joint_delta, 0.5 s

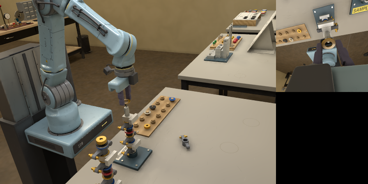R joints 11 8 9 115 -20 66 -20, 449 -22 260, 0 0 -100, 0 -100 0, 33. Torso joints 541. Base. Camera 911 -698 666, -47 77 -43, 87 49 -9

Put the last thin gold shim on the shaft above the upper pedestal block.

R497513499520510459522492
